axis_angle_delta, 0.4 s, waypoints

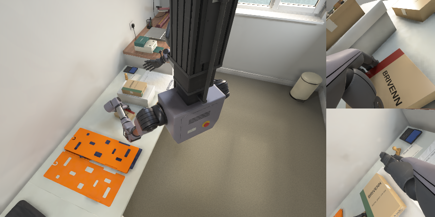R 700 -34 296, -30 91 -29, 88 15 -45, 29, tips 55 104 74, 30 143 97, 5 153 102, -20 145 97, -44 122 85. L 550 273 28, 0 0 -100, -53 85 1, 96, tips 15 11 122, 26 -105 124, 5 -101 125, -16 -101 122, -40 -103 102. Base. Camera -503 375 1259, 59 -26 -76, -45 -89 -4

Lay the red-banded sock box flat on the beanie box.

right position: 0.0 0.0 0.0; index: 0.0 0.0 0.0; middle: 0.0 0.0 0.0; ring: 0.0 0.0 0.0; little: 0.0 0.1 0.0
left position: -0.1 0.0 3.0; gripper: 8.2; thumb: 0.1 -2.0 0.3; index: -0.1 1.2 0.3; middle: 0.0 0.8 0.0; ring: 0.0 0.4 0.1; little: 0.0 -0.1 0.0
base: 0.0 0.0 0.0
